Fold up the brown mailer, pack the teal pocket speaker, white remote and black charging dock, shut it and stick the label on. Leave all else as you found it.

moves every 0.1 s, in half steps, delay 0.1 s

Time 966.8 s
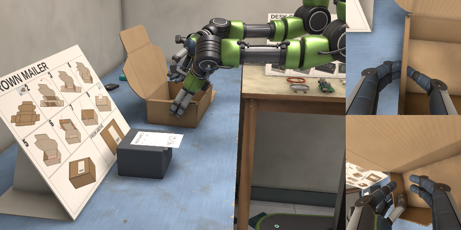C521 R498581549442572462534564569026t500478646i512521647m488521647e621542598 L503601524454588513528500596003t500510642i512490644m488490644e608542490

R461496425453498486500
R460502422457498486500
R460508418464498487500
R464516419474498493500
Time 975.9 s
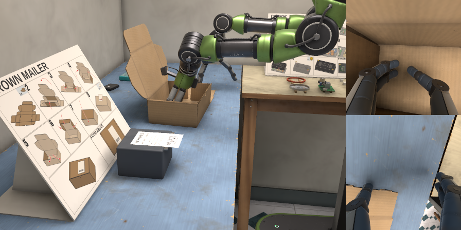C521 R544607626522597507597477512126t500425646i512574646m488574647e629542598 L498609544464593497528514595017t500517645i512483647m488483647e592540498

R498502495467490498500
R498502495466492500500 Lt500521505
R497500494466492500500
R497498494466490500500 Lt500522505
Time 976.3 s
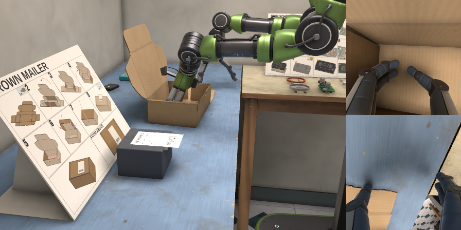C521 R544607627522597492597480516126t500425646i512574646m488574647e626543599 L498609544464593497528514595016t500516645i512483647m488482647e592540498

R496494491466490500500 Lt500523505
R497492489468490501500
R496490486471490503500t500492496 Lt500524504
R496490486476490503500
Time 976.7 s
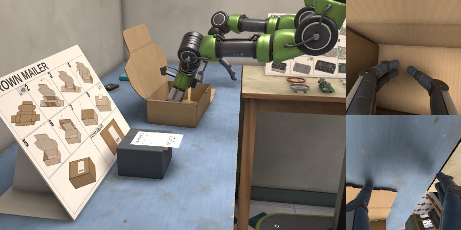C521 R544606627521595476597483520126t500426646i512574646m488574647e622542601 L498609544464593497528514595017t500516645i512483647m488482647e592539498

R496488482478490502500t500491496 Lt500524504
R496484486486492501500 Lt500524504
R496482486491496500500t500498500 L507522499
R496480482t500500501
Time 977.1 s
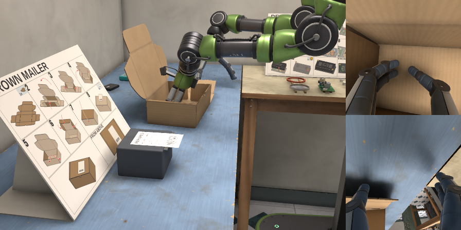C521 R543604625521592467596487525126t500419643i512574646m488574647e621542602 L498609544464593497528514595019t500519645i512483647m488482647e592539498

R494480477501498498500t500502501
R494480469507498499500t500503501
R492480464512496502500t500506502i500498501m500499501
R487474466515486510500t500508503i500495502m500496502
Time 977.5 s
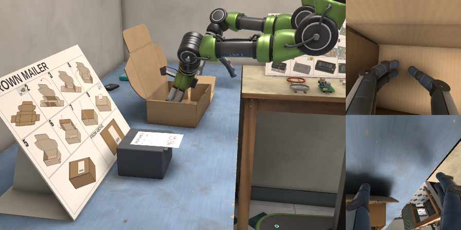C521 R542600620521593469596487525126t500423645i512574646m488574647e622542601 L498609544464593497528514595019t500518645i512483647m488482647e592539498

R482466466513474518500t500513504i500491503m500492503 Lt500523505
R479460464512466524500t500520505i500485504m500485504
R478458461511464526500t500518504i500486503m500486503
R476462460510468528500t500525503i500480503m500481503
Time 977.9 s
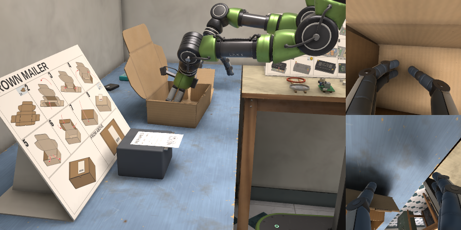C521 R539595616515596478593494537106t500440650i512562650m488563650e625543599 L498609544464593497528514595018t500518645i512483647m488482647e592539498

R477468458507472529500t500516501i500487501m500487501
R475472457506476531500t500516499i500487500m500487500
R476476460505478530500t500506498i500494499m500494499
R480482465505482525500t500505497i500494498m500494498
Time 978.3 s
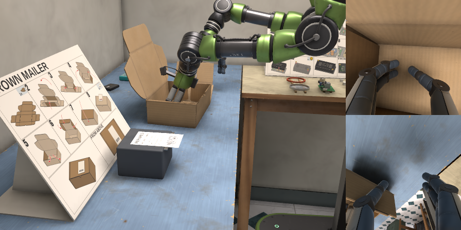C521 R534589608501599484585508552065t500463651i512544651m488545652e630542598 L498609544464593497528514595019t500518646i512483647m488482647e592539498

R485486474503486520500t500469494i500520496m500519495
Rt500463492 Lt500523504
Rt500464491i500518497
R496500498499498502500t500479492
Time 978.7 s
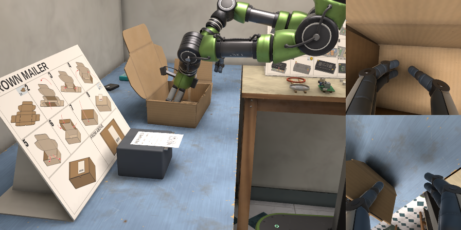C521 R532588605493599486581514557107t500435645i512560648m488559648e632542597 L498609544464593497528514595019t500518646i512483647m488482647e592539498

hold
Rt500496498
Rt500501501
Rt500504502
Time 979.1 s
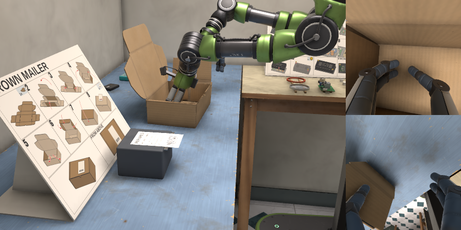C521 R532588605493599486580514558124t500422640i512564647m488563647e632542597 L498609544464593497528514595019t500518646i512483647m488482647e592539498

R499502502t500506503
R501502503t500507503
Rt500507503
Rt500506502
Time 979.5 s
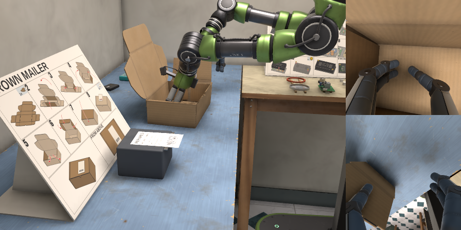C521 R532588605493599485580514558116t500430644i512564647m488563647e632542597 L498609544464593497528514595019t500518646i512483647m488482647e592539498

Rt500505502
Rt500504501
hold
Rt500502500i500499500m500499500
R497500496501498503500t500502500i500498500m500497500
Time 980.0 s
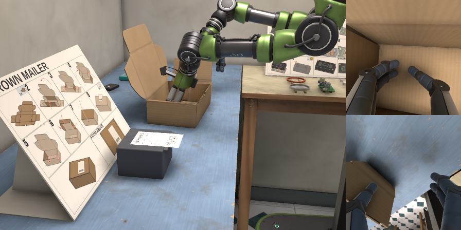C521 R532588605493599485580514558110t500436646i512563647m488563647e632542597 L498609544464593497528514595019t500518646i512483647m488482647e592539498

R492498489502494505500t500507501i500494501m500494501
R486496479505488512500t500516502i500488502m500487502
R480492469508482515500t500523501i500482502m500482502
R479494464506478519500t500523499i500481500m500481500
